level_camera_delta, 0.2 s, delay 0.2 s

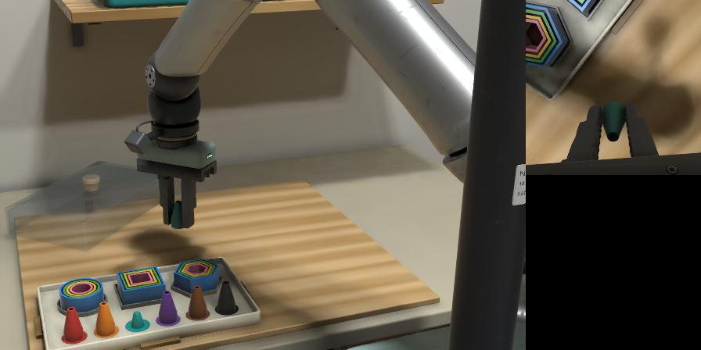R -130 459 1056, -1 100 0, -90 0 43, 23. Base. Camera 537, 0 35 94, 100 0 0

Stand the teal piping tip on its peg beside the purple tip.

R451462429500500500496
